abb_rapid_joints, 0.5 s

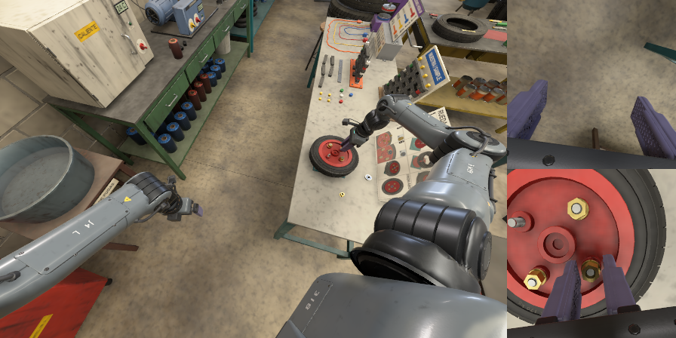R joints -48 71 36 63 -68 4 -155, 224 -747 97, 16 8 -98, 43 -90 0, 27. L joints 103 2 -130 85 -49 17 -50, 501 16 160, 0 -4 -100, -71 -71 3, 94. Torso joints 504. Base. Camera 205 -46 819, 33 -34 -88, -72 -69 0
T_ROB_R: MoveAbsJ [-47.8,71.4,36.0,63.4,-68.5,4.0,-155.4], vmax, fine, tool0;
T_ROB_R: g_MoveTo 27.0;
T_ROB_L: MoveAbsJ [103.3,2.2,-130.4,85.1,-48.8,16.7,-50.4], vmax, fine, tool0;
T_ROB_L: g_MoveTo 94.0;
Set_torso [504.0];
Set_base [0.0,0.0,0.0];

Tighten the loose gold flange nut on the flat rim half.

T_ROB_R: MoveAbsJ [-46.8,76.5,29.5,66.0,-69.6,-1.1,-148.0], vmax, fine, tool0;
T_ROB_L: MoveAbsJ [103.3,2.2,-130.4,85.2,-48.8,16.6,-50.4], vmax, fine, tool0;
